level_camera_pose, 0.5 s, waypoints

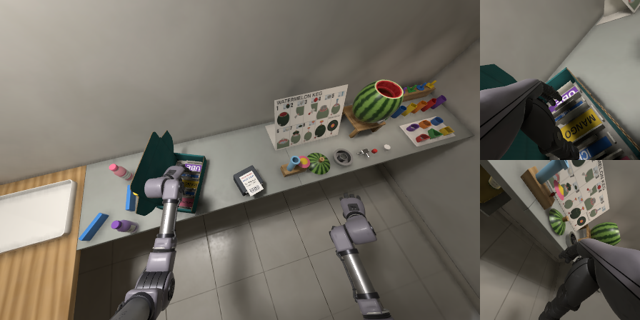R 490 803 133, 49 87 -5, 2 4 100, 96, tips 15 -12 123, 26 105 124, 5 106 125, -16 106 122, -40 102 103. L -286 825 292, 0 100 0, -12 0 -99, 87, tips 15 4 124, 25 -98 126, 5 -98 125, -15 -98 122, -38 -96 106. Base. Camera 1669, 0 90 44, 100 0 0
R622701283549587495502504600096t500500500i500500500m500500500r500500500l500500500 L429706323500600500488500401087t500500500i500500500m500500500r500500500l500500500 B500500500

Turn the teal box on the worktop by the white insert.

L428720324500600500488500401087i500501500
